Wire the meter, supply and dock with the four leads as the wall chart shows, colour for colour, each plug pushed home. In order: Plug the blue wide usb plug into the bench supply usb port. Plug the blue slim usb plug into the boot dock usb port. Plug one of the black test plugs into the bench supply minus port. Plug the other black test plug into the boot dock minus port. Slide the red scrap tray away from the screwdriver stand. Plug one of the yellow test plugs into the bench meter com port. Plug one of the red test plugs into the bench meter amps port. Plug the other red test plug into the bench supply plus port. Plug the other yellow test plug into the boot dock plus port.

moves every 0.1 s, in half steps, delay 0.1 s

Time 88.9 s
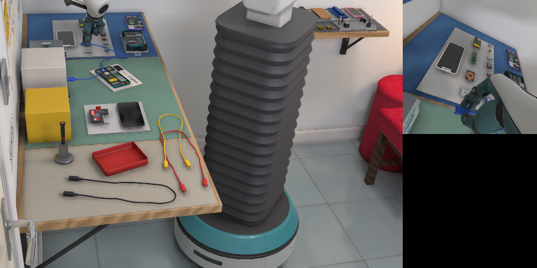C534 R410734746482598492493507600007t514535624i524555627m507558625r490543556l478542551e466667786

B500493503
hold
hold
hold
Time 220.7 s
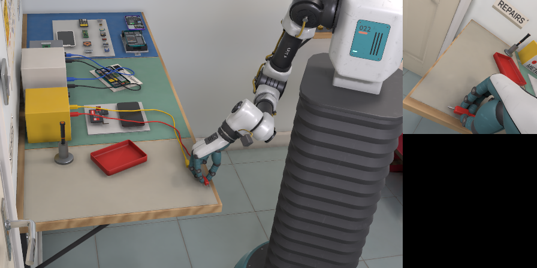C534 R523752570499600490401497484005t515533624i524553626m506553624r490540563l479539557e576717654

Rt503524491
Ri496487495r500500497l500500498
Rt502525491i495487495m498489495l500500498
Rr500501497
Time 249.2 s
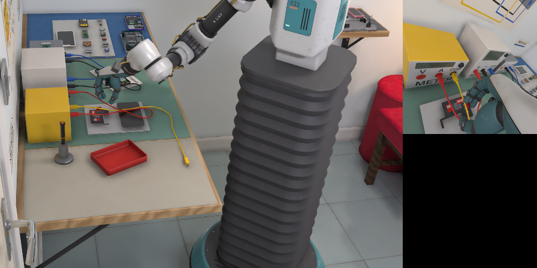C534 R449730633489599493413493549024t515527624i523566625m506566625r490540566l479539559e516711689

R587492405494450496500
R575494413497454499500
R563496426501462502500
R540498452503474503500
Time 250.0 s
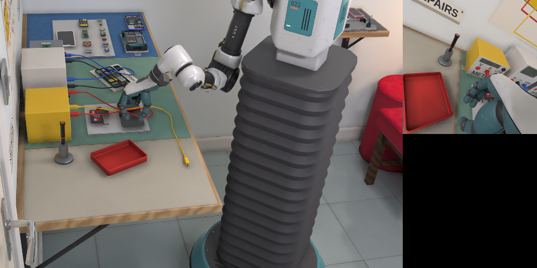C534 R469729610494599489401495510024t515527624i523566625m506566625r490540566l479539559e537721671

B500501501
B496506507
B488515519
R506496498500498500500 B480524532
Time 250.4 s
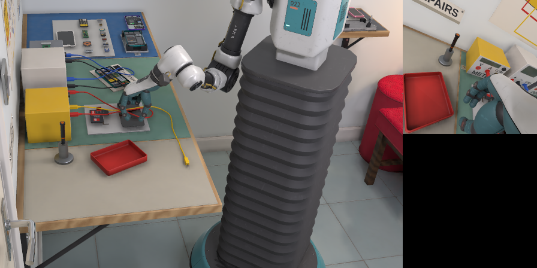C534 R469730609494599489401495510024t515527624i523566625m506566625r490540566l479539559e538721671

B474531541
R511492502 B471535546
B471535546
B475531540
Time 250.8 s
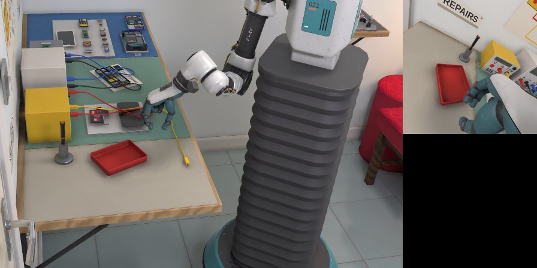C534 R491729599495599488400495498024t515527624i523566625m506566625r490540566l479539559e552721668

B481524531
B489514519
hold
hold
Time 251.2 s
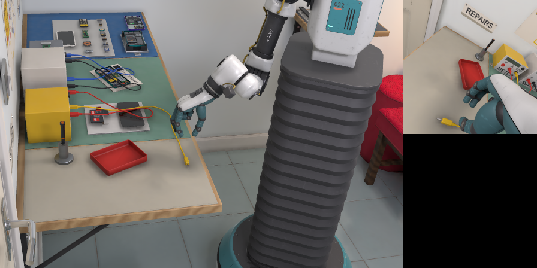C534 R510729593496599488401495489024t515527624i523566625m506566625r490540566l479539559e563720667

hold
hold
hold
hold
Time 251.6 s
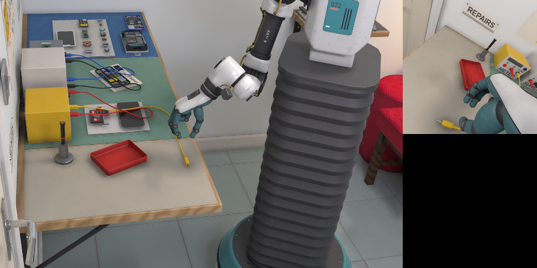C534 R508730592497599488401496488024t515527624i523566625m506566625r490540566l479539559e562720667

hold
hold
hold
R501524502502500499500
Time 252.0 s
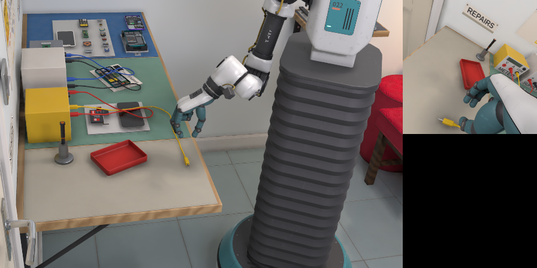C534 R509729592497599488401495488024t515527624i523566625m506566625r490540566l479539559e563720666

R503548503503500497500
R503558503505500496500
R503550501
R502530499
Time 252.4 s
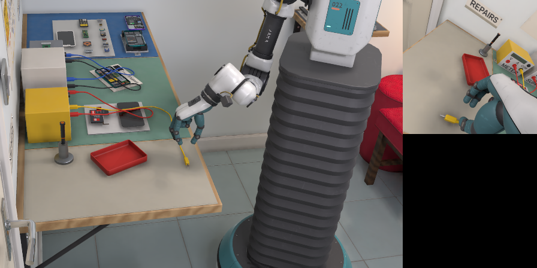C534 R509737593498599490401497488024t515527624i523566625m506566625r490540566l479539559e564721669

hold
hold
R502498499
hold
R504508501
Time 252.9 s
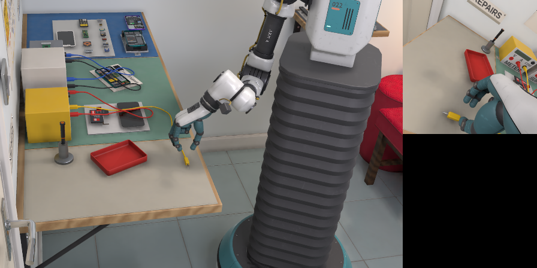C534 R509741593499599490401497488024t515527624i523566625m506566625r490540566l479539559e565721670

R505526502
R505542502
R503544501
R503536501
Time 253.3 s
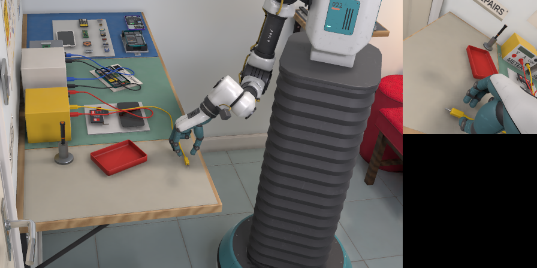C534 R510747593499600490401497488024t515527624i523566625m506566625r490540566l479539559e566721672

R502526499
R502514499
hold
hold
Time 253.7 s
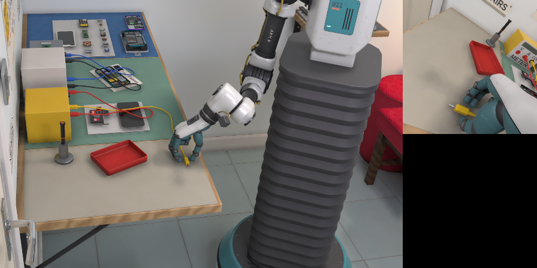C534 R510752593498599490401497488024t515527624i523566625m506566625r490540566l479539559e568721673

Rt500504500i500496500m500495500
hold
Rt500504500i500496500
Rt500504500i500496500m500495500
Rt500504500i500496500
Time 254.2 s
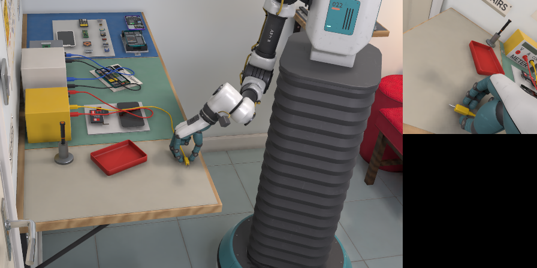C534 R510752593498599490401497488018t515530624i523563625m506562625r490540566l479539559e568721673

Rt500505500i500495500m500496500
Rt500505500i500495500m500496500
Rt500505500i500495500m500496500
Rt500501500i500498500m500495500
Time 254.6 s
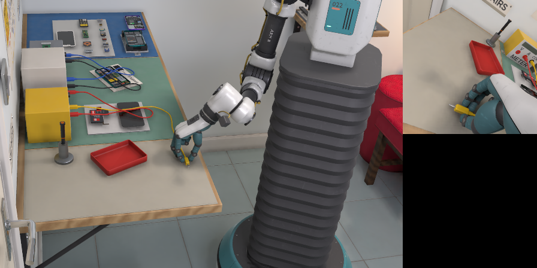C534 R510752593499599490401497488010t515533625i523558625m506557625r490540566l479539559e568721673

Rt500507498i500497499m500498499
Rt501516494i499494497m499495497r500500497l500500498
Rt502525490i498490496m499492495
Rt503525490i497489495m499490495r500500497l501500497
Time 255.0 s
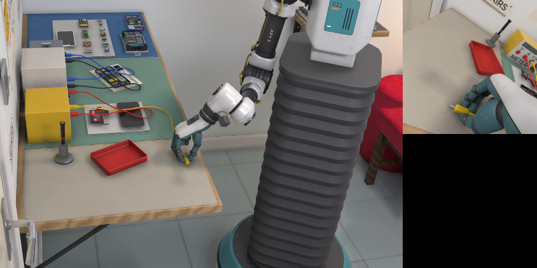C534 R510752593499599490401497488006t515535624i524556625m506556625r490540565l479539558e568721673

Ri497488495r500500497
Rr500500497l501501497
Rm500490495r500500497
hold
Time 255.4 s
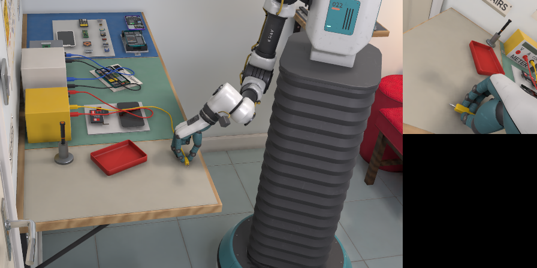C534 R510752593498599490401497488005t515536624i523557625m506556624r490540561l479540555e568721673

Rr500501497l500500498
R502490499500502500500
R501474502498506501500
R493446511494516502500t502521492i499489496m499491496r500501498l500501498
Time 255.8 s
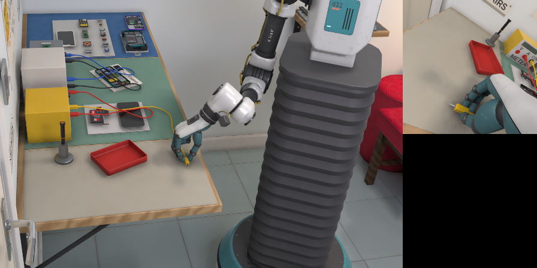C534 R510751593499599490401497489005t516536624i523557625m507556624r490541558l479540553e568721673

R480418528489534506500t501517494i499491497m499493497
R468408548486548509500
R460418565487556511500t502520493i498490496m499491496r499501499l500501499
R456436573490554512500t502522492i498488496
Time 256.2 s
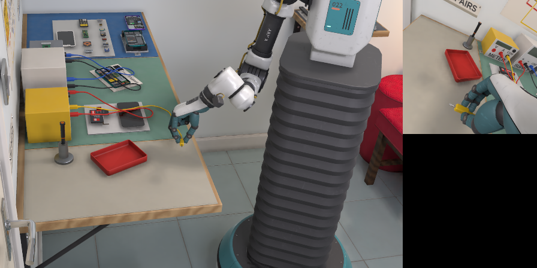C534 R505737600491598483401493514006t515536624i524557626m506556625r490542557l478541551e563721673

R459452570491546512500t503524490i497487495m499489495
R471470549494530506500
R487484524499516503500t503524490r500501500
hold
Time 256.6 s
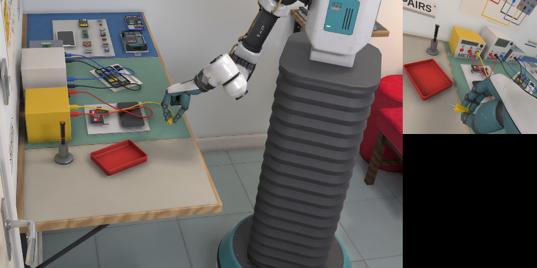C534 R497728612480596481409489541005t515536624i524557626m506556625r490542556l478542551e552717680

R504498499
hold
hold
B499498499
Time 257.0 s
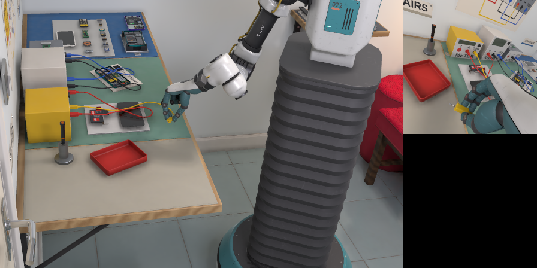C534 R497728612480596482410489542005t515536624i524557626m506556625r490543556l478542551e552717680

B496494497
B493489495
B490484493
B487480491
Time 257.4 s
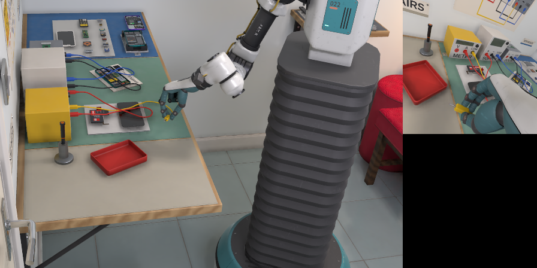C534 R494728616480596483410489543005t515536624i524557626m506556625r490543556l478542551e550717683

B485476489
B483473487
B481470486
B479468485
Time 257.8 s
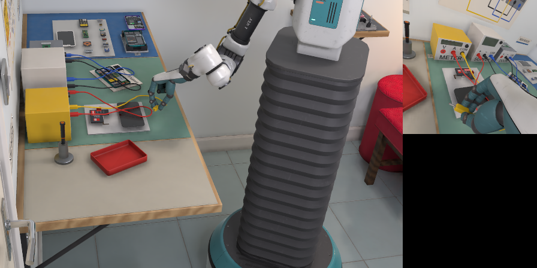C534 R483728632479596484412489546005t515536624i524557626m506556625r490543556l478542551e541717698

B477465484
B476464483
B475462482
B476462482
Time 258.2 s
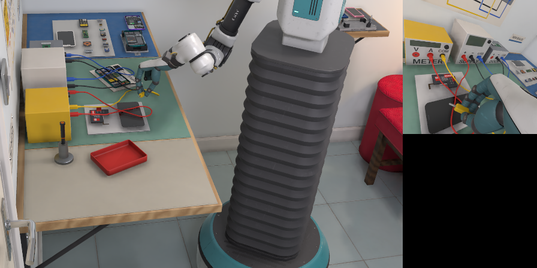C534 R471728650479596484414489550005t515536624i524557626m506556625r490543556l478542551e533717711

B476462482
B476463483
B477465483
B477466484
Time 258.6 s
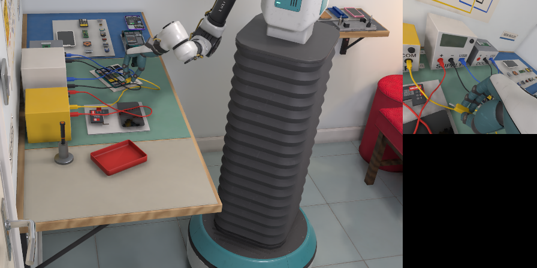C534 R459728673478596485417489554005t515536624i524557626m506555625r490543556l478542551e524717730

B479468485
B481470486
B483473487
B485477489
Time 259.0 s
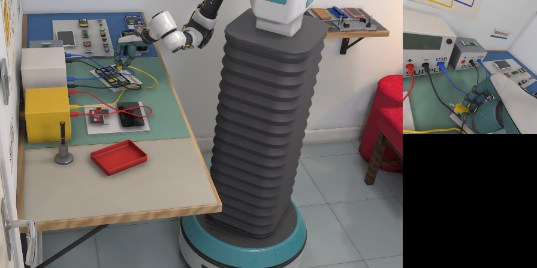C534 R449728693477596486419489558005t515536624i524557626m506555625r490543556l478542551e517717747

B488481492
B491485493
B494490495
B496495497
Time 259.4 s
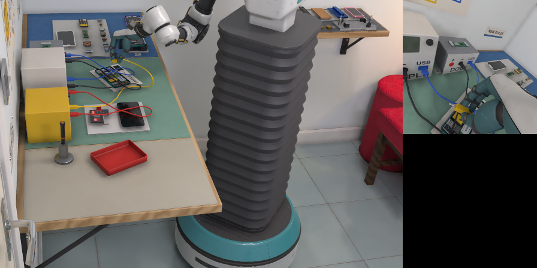C534 R444728704477596487421489560005t515536624i524557626m506555625r490543556l478542551e513717757

hold
hold
hold
hold
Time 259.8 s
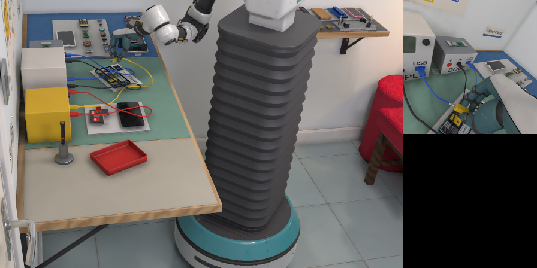C534 R444728705477596487421489560005t515536624i524557626m506555625r490543556l478542551e512717759

hold
hold
hold
hold
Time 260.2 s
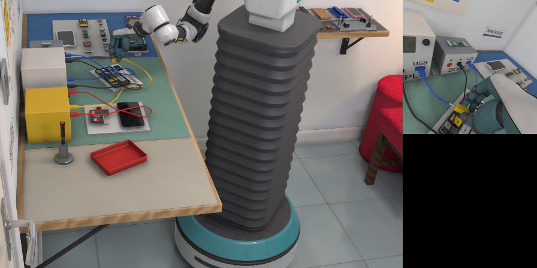C534 R444728705477596487421489560005t515536624i524557626m506555625r490543556l478542551e512717759

hold
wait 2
R481504507496510501500
R460510514493522505500
R435520521489536506500
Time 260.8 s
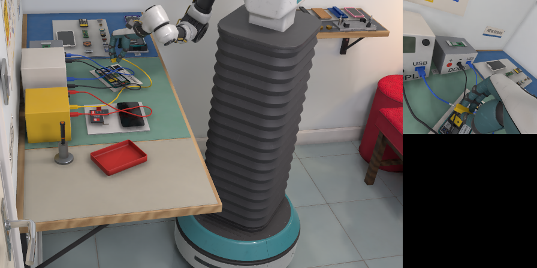C534 R443729705476596487422489562005t515536624i524557626m506555625r490543556l478542551e511716760

R421526524488546507500
R415528524486552507500
R418528521486554507500
R424530514487554505500
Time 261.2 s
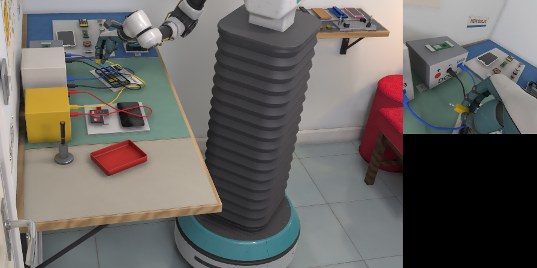C534 R427734710468594487444493583005t515536624i524557626m506555625r490543556l478542551e500712760

R430532512489550500500
R446528504493534498500
R464522500496518499500
R484510497
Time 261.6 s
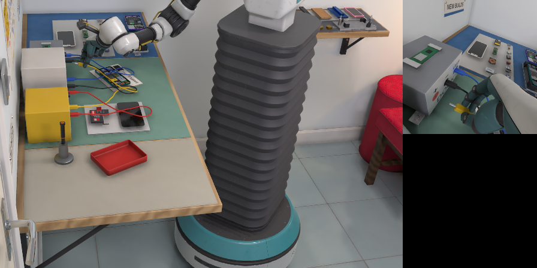C534 R413741713464593491474499596005t515536624i524557626m506555625r490543556l478542551e492708750

hold
hold
hold
hold
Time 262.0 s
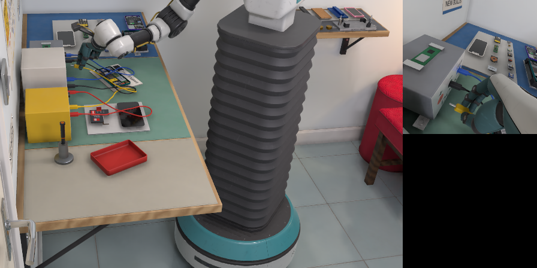C534 R411742712464593491476500597005t515536624i524557626m506555625r490543556l478542551e491708748

R496496499502504489500
R490496497505506477500
R485492495504508471500
R485492495506508470500
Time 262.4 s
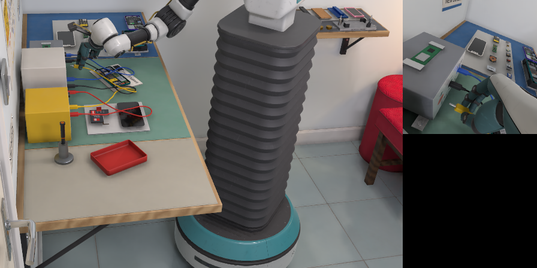C534 R410742712470595493478500598005t515536624i524557626m506555625r490543556l478542551e489707745

R484488497506508470500
R486490497505506473500
R490490497503504484500
R493494498502502493500
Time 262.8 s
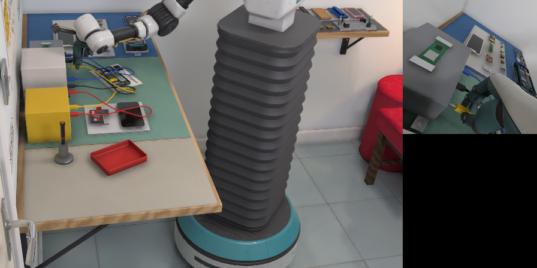C534 R407742712490599498484500599005t515536624i524557626m506555625r490543556l478542551e482701734

R496496499
R493496498
R495496498
R495496498
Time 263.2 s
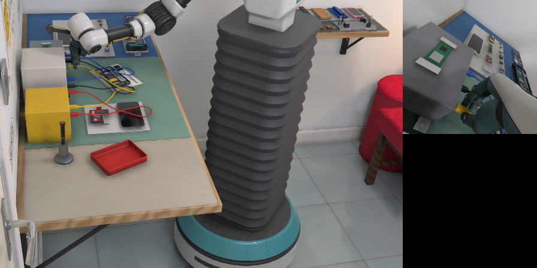C534 R405741711494600499484500599005t515536624i524557626m506555625r490543556l478542551e480698731

R495496498
R495494498
hold
R497496497
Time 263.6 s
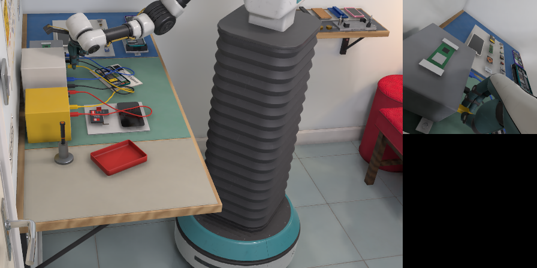C534 R404741711494600499485500599005t515536624i523557626m506555625r490543556l478542551e480698729

hold
hold
hold
R494496496
R489494493
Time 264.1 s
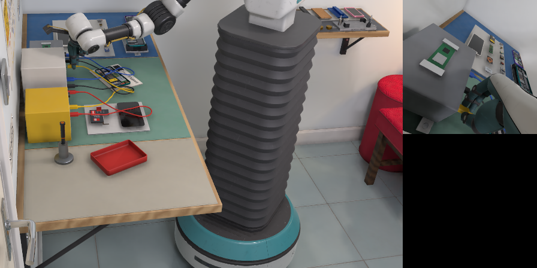C534 R404741711494600499485500599005t515536624i523557626m506555625r490543556l478542551e480697729

R487494492
R487496492
R487496492
R486494490
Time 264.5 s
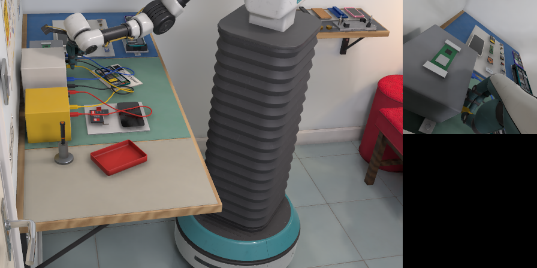C534 R403741710494600499485500599005t515536624i523557626m506555625r490543556l478542551e479696727

R483494489
R481496490
hold
hold
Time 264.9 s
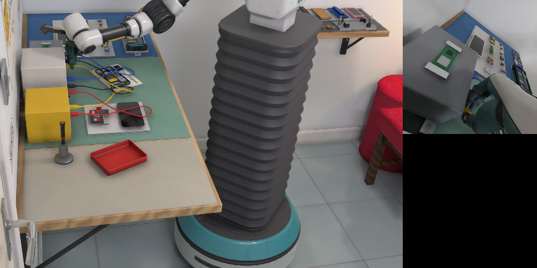C534 R402741710495600500485500599005t514537624i523557626m505556625r490543556l478542551e478695725

hold
R495496493
R501496496
R506496498
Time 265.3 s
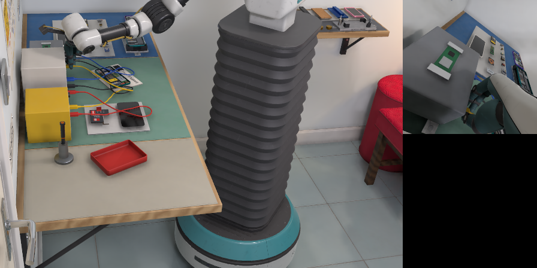C534 R402741710494600499485500599005t514537624i523557626m505556625r490543556l478542551e478695725

R509498501
hold
hold
R506496500
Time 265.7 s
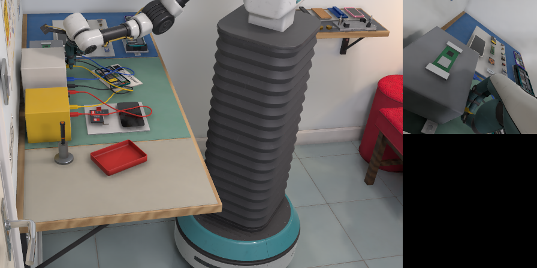C534 R402741710493600499485500599005t515537624i524557626m506556625r490543556l478542551e479696728

hold
hold
R504496499t502521491i498488495m500491495l500500501
R502496499t500510497i499496498m500499498r500498504
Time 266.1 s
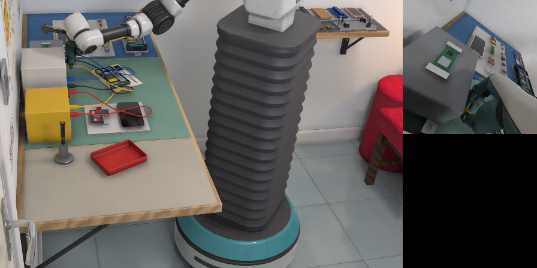C534 R402741710493600499484500599005t516536624i524557626m506556625r490543556l478542551e479696728

Rt500496500i500505499m500507500r500496505l501498505
Rt499491500i500508499m500510500r500498505l501497508
Rt499490501i500508500m500510501
R503494503t499492500m500506500r500500502
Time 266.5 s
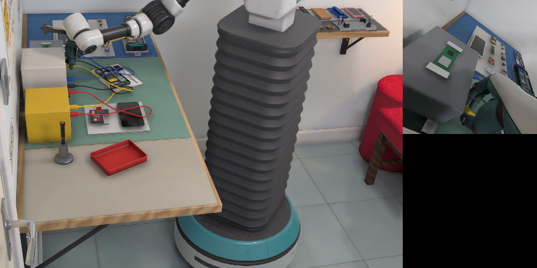C534 R402741710493600499484500599017t515532624i524563625m506564625r490540561l479539557e479696727

R506486504499496503500t500488500i500511500m500511500r500500502
R510476505494492506500r500500502
R515472505485486512500r500500502
R518472508478482514500m500502500r500500502
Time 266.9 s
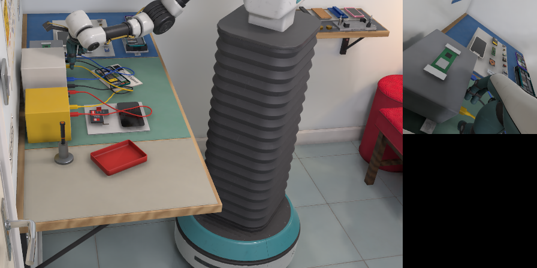C534 R403739710490599496481502598040t515519624i524575625m506575625r490540564l478539559e480698731

R527472511472480512500r500500502
R537468514470484506500
R547464513474490499500
R551462511481494494500
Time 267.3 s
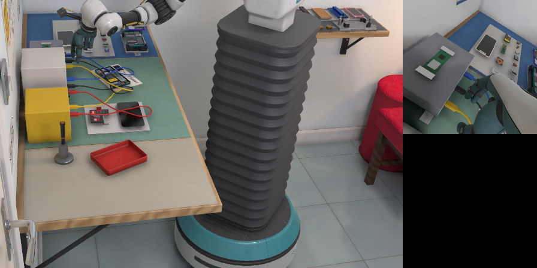C534 R408733712485596476469518593043t515518624i524576625m506576625r490540566l479539559e480698754

R552464509487496492500
R546470505
R529482502
hold
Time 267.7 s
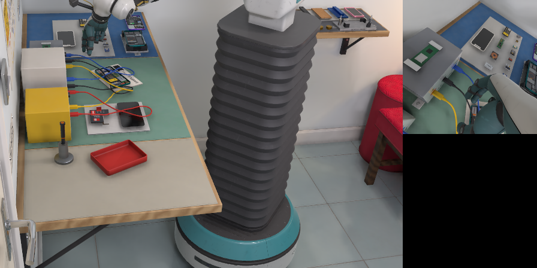C534 R418727714489594469467526591043t515518624i524576625m506576625r490540566l479539559e474685773

R501496497499500498500
hold
hold
hold
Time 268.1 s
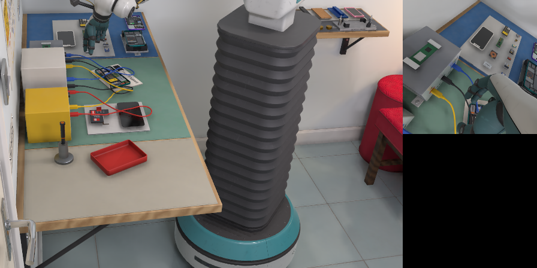C534 R418727714490594468468527591043t515518624i524576625m506576625r490540566l479539559e473682775

hold
hold
hold
hold
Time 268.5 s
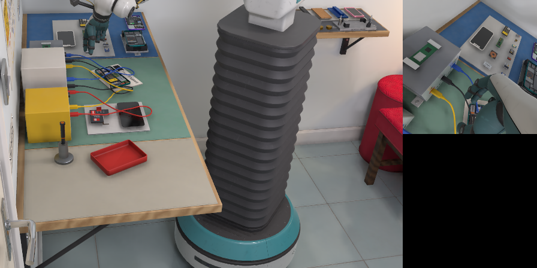C534 R418727714490594468468527591043t515518624i524576625m506576625r490540566l479539559e473682775

hold
hold
hold
hold
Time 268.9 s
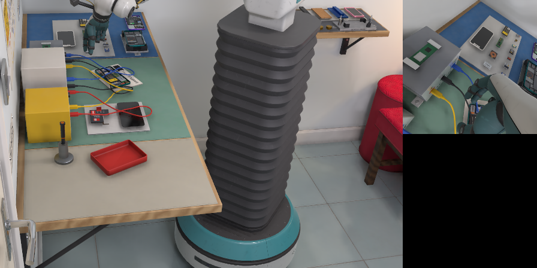C534 R418727714490594468468527591043t515518624i524576625m506576625r490540566l479539559e473682775

done
